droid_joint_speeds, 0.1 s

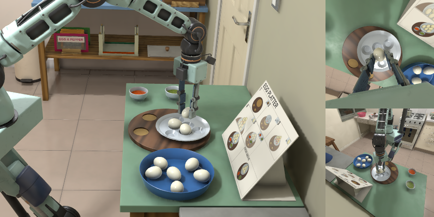R joints -35 49 3 71 -2 59 -23, 523 371 97, 1 1 -100, 87 -49 0, 36. Torso joints 262. Camera 764 -946 819, -21 85 -48, 96 26 5

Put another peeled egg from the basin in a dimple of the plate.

[-0.02, 0.10, 0.01, -0.05, -0.01, -0.06, 0.03, 0.75, 0.000]
